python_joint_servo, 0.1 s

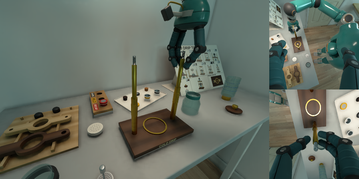R joints 84 58 -54 95 89 -101 41, 500 -202 994, 0 1 -100, 97 24 0, 16, tips 0 -17 145, 12 17 146, -12 16 147. L joints 112 55 -29 77 -49 107 -101, 380 85 1381, -16 -67 -72, -98 5 17, 126, tips 0 75 145, 12 -74 147, -12 -74 147. Torso joints 469. Base. Head -9 24. Camera 199 -14 1053, 90 -14 -41, -15 -99 0
right.servo_j([1.470, 1.011, -0.949, 1.659, 1.552, -1.761, 0.709])
right.gripper.move(0.016)
right.move_thumb(0.000, -0.017, 0.145)
right.move_index(0.012, 0.017, 0.146)
right.move_middle(-0.012, 0.016, 0.147)
left.servo_j([1.947, 0.955, -0.501, 1.343, -0.853, 1.863, -1.758])
left.gripper.move(0.126)
left.move_thumb(0.000, 0.075, 0.145)
left.move_index(0.012, -0.074, 0.147)
left.move_middle(-0.012, -0.074, 0.147)
torso.move(0.469)
base.move(0.000, 0.000, 0.000)
head.move(-0.150, 0.419)

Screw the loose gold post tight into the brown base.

right.servo_j([1.467, 1.009, -0.944, 1.653, 1.551, -1.766, 0.259])
right.move_thumb(0.000, -0.017, 0.146)
right.move_index(0.012, 0.016, 0.146)
left.servo_j([1.948, 0.956, -0.501, 1.344, -0.852, 1.863, -1.757])
